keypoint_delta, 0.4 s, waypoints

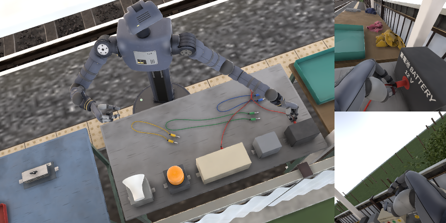R -371 1448 650, 99 12 7, 9 -20 -98, 13, tips 15 27 125, 15 66 125, 6 44 74, -10 40 66, -22 39 60. L 601 1884 755, 22 71 -67, -95 0 -32, 0, tips 14 -36 124, 17 -53 126, 6 -44 64, -10 -42 56, -22 -41 51. Base. Camera 1930, -8 91 40, 100 9 0

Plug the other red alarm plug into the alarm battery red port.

R499501501501498496500500505t500500500i500500500m500500500r500500501l500500501 L498499500487501496514501504t501509500i498485499m500500510r500502508l501502508 B500500500
